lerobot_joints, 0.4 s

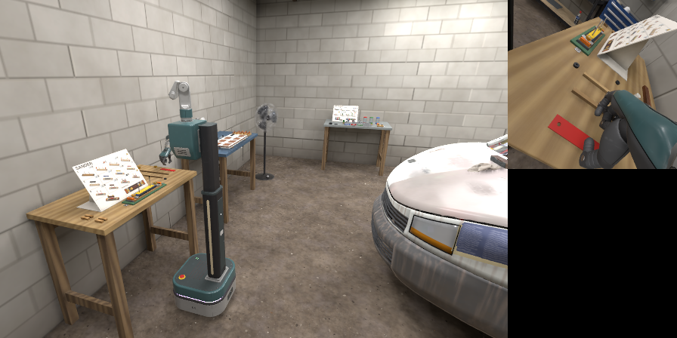R joints 77 66 -103 72 134 -67 -101, 486 -357 51, -1 1 -100, 0 100 1, 25, tips 16 19 106, 16 75 107, 6 43 74, -10 40 66, -21 39 59. Torso joints 782. Base. Camera -854 1472 768, 29 -90 -33, -95 -30 0
{"j1.pos": 77.4, "j2.pos": 66.3, "j3.pos": -103.4, "j4.pos": 72.2, "j5.pos": 133.7, "j6.pos": -67.0, "j7.pos": -101.1, "grip.pos": 26, "thumb_x.pos": 15.8, "thumb_y.pos": 19.1, "thumb_z.pos": 106.2, "index_x.pos": 16.4, "index_y.pos": 74.9, "index_z.pos": 107.1, "middle_x.pos": 6.1, "middle_y.pos": 43.4, "middle_z.pos": 74.4, "ring_x.pos": -9.7, "ring_y.pos": 40.2, "ring_z.pos": 66.4, "little_x.pos": -21.4, "little_y.pos": 38.8, "little_z.pos": 59.4, "t1.pos": 781.6, "forward.pos": 0.0, "left.pos": 0.0, "turn_left.pos": 0.0}

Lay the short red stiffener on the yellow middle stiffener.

{"j1.pos": 73.5, "j2.pos": 65.1, "j3.pos": -102.5, "j4.pos": 69.3, "j5.pos": 135.2, "j6.pos": -64.2, "j7.pos": -103.0, "grip.pos": 26, "thumb_x.pos": 16.0, "thumb_y.pos": 18.8, "thumb_z.pos": 106.7, "index_x.pos": 15.8, "index_y.pos": 74.4, "index_z.pos": 106.9, "middle_x.pos": 6.2, "middle_y.pos": 43.4, "middle_z.pos": 74.5, "ring_x.pos": -9.8, "ring_y.pos": 40.0, "ring_z.pos": 66.1, "little_x.pos": -21.4, "little_y.pos": 38.9, "little_z.pos": 59.9, "t1.pos": 788.0, "forward.pos": -0.1, "left.pos": -0.2, "turn_left.pos": 0.0}
